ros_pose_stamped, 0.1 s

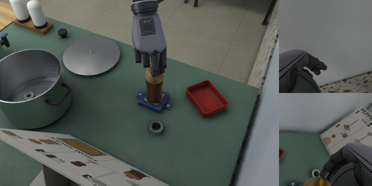R 371 -320 157, 1 1 -100, 32 -95 -1, 25, tips 15 27 124, 22 67 125, 5 67 125, -11 40 66, -27 38 59. L 637 -18 204, 0 0 -100, -100 0 0, 96, tips 15 12 123, 26 -105 124, 5 -106 125, -16 -106 122, -40 -102 103. Base. Camera 411 -810 644, -11 62 -78, 99 15 -2
right_pose: {position: {x: 0.3708, y: -0.3200, z: 0.1565}, orientation: {x: -0.987, y: -0.163, z: -0.005, w: 0.006}}
right_gripper: {position: 0.0251}
right_thumb: {thumb_x: 0.0154, thumb_y: 0.0268, thumb_z: 0.1244}
right_index: {index_x: 0.0223, index_y: 0.0673, index_z: 0.1253}
right_middle: {middle_x: 0.0050, middle_y: 0.0665, middle_z: 0.1250}
right_ring: {ring_x: -0.0113, ring_y: 0.0404, ring_z: 0.0659}
right_little: {little_x: -0.0270, little_y: 0.0376, little_z: 0.0592}
left_pose: {position: {x: 0.6368, y: -0.0178, z: 0.2037}, orientation: {x: -0.707, y: 0.707, z: 0.000, w: 0.000}}
left_gripper: {position: 0.0960}
left_thumb: {thumb_x: 0.0150, thumb_y: 0.0120, thumb_z: 0.1231}
left_index: {index_x: 0.0259, index_y: -0.1054, index_z: 0.1244}
left_middle: {middle_x: 0.0050, middle_y: -0.1062, middle_z: 0.1253}
left_ring: {ring_x: -0.0161, ring_y: -0.1063, ring_z: 0.1217}
left_little: {little_x: -0.0397, little_y: -0.1020, little_z: 0.1032}
base: {forward: 0.0000, left: 0.0000, turn_left: 0.000}

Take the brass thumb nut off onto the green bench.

right_pose: {position: {x: 0.3712, y: -0.3202, z: 0.1565}, orientation: {x: -0.998, y: 0.060, z: 0.000, w: 0.001}}
right_gripper: {position: 0.0250}
right_thumb: {thumb_x: 0.0156, thumb_y: 0.0270, thumb_z: 0.1244}
right_index: {index_x: 0.0222, index_y: 0.0674, index_z: 0.1253}
right_middle: {middle_x: 0.0050, middle_y: 0.0663, middle_z: 0.1249}
right_ring: {ring_x: -0.0114, ring_y: 0.0404, ring_z: 0.0660}
right_little: {little_x: -0.0273, little_y: 0.0375, little_z: 0.0593}
left_pose: {position: {x: 0.6369, y: -0.0181, z: 0.2039}, orientation: {x: -0.707, y: 0.707, z: 0.000, w: 0.000}}
base: {forward: 0.0000, left: 0.0001, turn_left: 0.000}
